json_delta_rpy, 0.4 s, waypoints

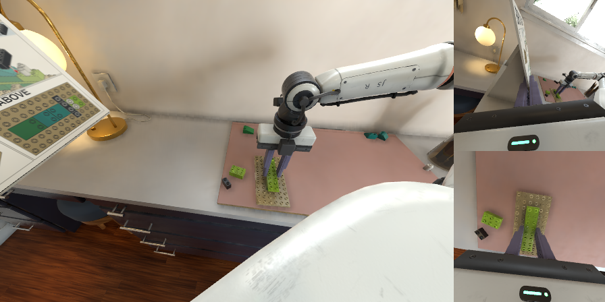R 322 -312 51, 0 0 -100, -58 -81 0, 31. L 315 330 385, 66 -72 -22, -56 -66 50, 3. Base. Camera 138 -40 440, 61 -36 -71, -50 -86 0

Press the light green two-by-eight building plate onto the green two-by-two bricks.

{"right": {"position": {"x": -0.5, "y": -1.0, "z": -12.6}, "rotation": {"roll": 0.2, "pitch": 0.1, "yaw": -0.1}, "grip": 0.00}, "left": {"position": {"x": 1.5, "y": -1.0, "z": 1.2}, "rotation": {"roll": -0.5, "pitch": -0.4, "yaw": 0.1}, "grip": 0.00}, "base": {"forward": 0.0, "left": 0.1, "turn_left": 0.0}}
